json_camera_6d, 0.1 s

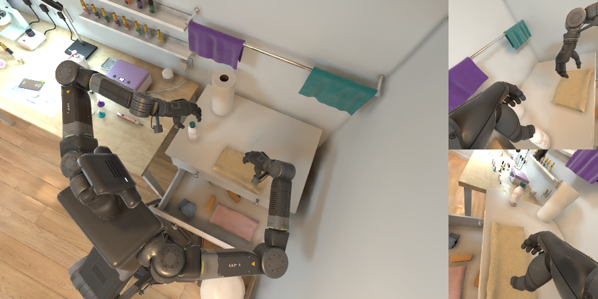R 118 86 1060, -14 44 89, -51 -80 32, 63, tips 15 8 125, 21 86 126, 4 86 126, -12 87 122, -28 87 109. L -138 -110 964, 21 38 90, -90 44 2, 56, tips 15 -11 124, 21 -82 125, 4 -82 125, -13 -83 122, -28 -85 109. Base. Camera 1397, 5 -41 -91
{"right": {"position": [0.118, 0.086, 1.060], "rotation": [-0.850, 0.408, -0.335, -0.509, -0.800, 0.317], "gripper": 0.063, "thumb": [0.015, 0.008, 0.125], "index": [0.021, 0.086, 0.126], "middle": [0.004, 0.086, 0.126], "ring": [-0.012, 0.087, 0.122], "little": [-0.028, 0.087, 0.109]}, "left": {"position": [-0.138, -0.110, 0.964], "rotation": [0.386, 0.815, -0.433, -0.899, 0.438, 0.023], "gripper": 0.056, "thumb": [0.015, -0.011, 0.124], "index": [0.021, -0.082, 0.125], "middle": [0.004, -0.082, 0.125], "ring": [-0.013, -0.083, 0.122], "little": [-0.028, -0.085, 0.109]}, "base": [0.000, 0.000, 0.000]}

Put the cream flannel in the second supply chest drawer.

{"right": {"position": [0.111, 0.080, 1.068], "rotation": [-0.755, 0.535, -0.378, -0.644, -0.712, 0.280], "gripper": 0.064, "thumb": [0.015, 0.007, 0.125], "index": [0.021, 0.087, 0.126], "middle": [0.004, 0.086, 0.126], "ring": [-0.012, 0.086, 0.122], "little": [-0.028, 0.086, 0.109]}, "left": {"position": [-0.165, -0.137, 0.964], "rotation": [0.311, 0.845, -0.436, -0.925, 0.374, 0.064], "gripper": 0.056, "thumb": [0.015, -0.011, 0.124], "index": [0.021, -0.082, 0.125], "middle": [0.004, -0.082, 0.125], "ring": [-0.013, -0.083, 0.122], "little": [-0.028, -0.085, 0.109]}, "base": [0.000, 0.000, 0.000]}
